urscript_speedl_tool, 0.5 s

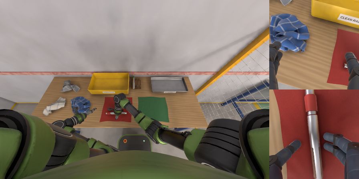R -171 853 262, -25 96 10, 0 -10 99, 46, tips 0 -36 146, 12 27 147, -12 27 146. L -409 734 245, -13 73 67, 98 0 20, 126, tips 0 75 145, 12 -74 147, -12 -74 147. Base. Head 0 58. Camera 882, 0 85 53, 100 0 0

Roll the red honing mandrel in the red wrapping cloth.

speedl(in_tool([0.004, -0.002, -0.036, 0.00, 0.00, 0.00]), a=5) # right
rq_move(167) # right
set_thumb([0.000, 0.008, -0.002]) # right
set_index([0.000, 0.002, 0.000]) # right
set_middle([0.000, 0.002, 0.000]) # right
speedl(in_tool([0.000, 0.000, 0.000, 0.00, 0.00, 0.00]), a=5) # left
rq_move(0) # left
set_thumb([0.000, 0.000, 0.000]) # left
set_index([0.000, 0.000, 0.000]) # left
set_middle([0.000, 0.000, 0.000]) # left
set_base([0.000, 0.000, 0.000])
set_head([0.00, 0.00])
